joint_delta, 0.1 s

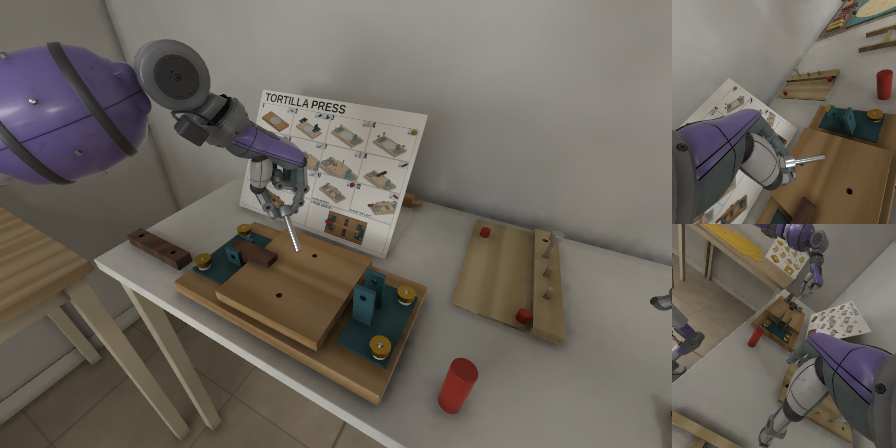R joints 134 78 -93 101 124 -78 -51, 441 -301 203, 0 0 -100, 26 97 0, 70, tips 15 -12 123, 15 103 125, 6 43 74, -10 40 66. L joints 115 59 -74 100 96 -67 -8, 542 199 184, 0 1 -100, -66 75 0, 8, tips 16 -30 124, 16 -62 125, 7 -45 62, -10 -43 56. Torso joints 408. Base. Camera 177 21 444, 78 20 -59, 25 -97 0

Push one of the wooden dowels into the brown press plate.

R500501500502500501501501t500500501i500503499m500500500r500500500 L501500500500500499500492t501484495i502515495m500500500r500500500 B496473552
